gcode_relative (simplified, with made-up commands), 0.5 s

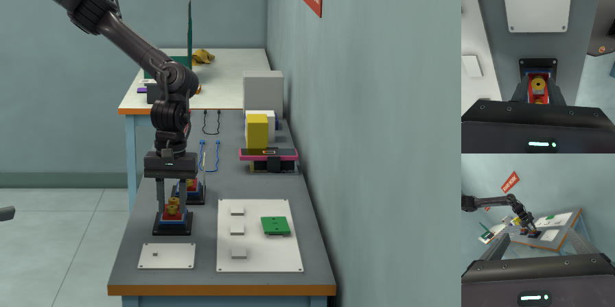R 306 -183 249, 51 86 -7, 76 -49 -44, 110. L 431 308 49, 0 0 -100, -98 -17 0, 34. Base. Camera 964 -1161 651, -25 92 -29, 96 26 0

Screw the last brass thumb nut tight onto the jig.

T1 G91 G1 X-0.3 Y0.0 Z0.1
T2 G91 G1 X0.6 Y0.1 Z3.2 A0.0 B0.1 C18.3 S34.4
